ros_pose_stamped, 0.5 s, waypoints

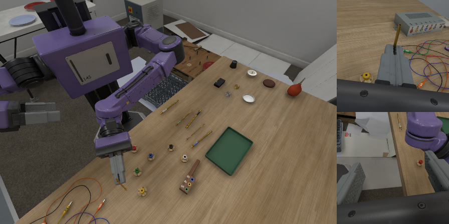R 362 -222 192, 11 88 -47, 90 11 41, 94. L 631 -156 113, 91 -33 -24, -34 -94 0, 3. Camera 808 -123 572, -49 37 -79, 60 80 0
right_pose: {position: {x: 0.3619, y: -0.2223, z: 0.1924}, orientation: {x: -0.485, y: -0.706, z: -0.457, w: 0.239}}
right_gripper: {position: 0.0940}
left_pose: {position: {x: 0.6306, y: -0.1558, z: 0.1134}, orientation: {x: 0.777, y: -0.138, z: 0.605, w: 0.107}}
left_gripper: {position: 0.0027}

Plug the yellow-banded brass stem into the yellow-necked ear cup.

right_pose: {position: {x: 0.3619, y: -0.2220, z: 0.1925}, orientation: {x: -0.485, y: -0.707, z: -0.456, w: 0.239}}
left_pose: {position: {x: 0.6537, y: -0.1207, z: 0.1039}, orientation: {x: 0.777, y: -0.138, z: 0.605, w: 0.107}}
left_gripper: {position: 0.0000}
